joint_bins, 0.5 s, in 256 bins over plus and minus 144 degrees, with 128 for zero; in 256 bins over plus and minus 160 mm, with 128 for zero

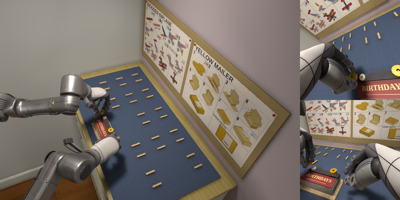R joints -15 1 -41 117 -20 -44 54, 456 25 97, 28 58 -77, 96 -14 24, 4, tips 17 40 135, 25 60 136, 7 60 135, -11 43 72. L joints 7 21 -36 120 -10 -91 54, 514 192 89, 0 0 -100, -97 -25 0, 17, tips 16 -32 134, 26 -65 136, 7 -66 135, -12 -46 61. Torso joints 898. Base. Camera 239 -478 868, 45 55 -70, 81 -58 7

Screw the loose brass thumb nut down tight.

128 128 128 128 128 128 128 10 128 128 128 128 128 128 128 128 128 128 128 128 128 127 127 126 127 128 129 4 128 128 128 128 128 128 128 128 128 128 128 128 128 128 128 128
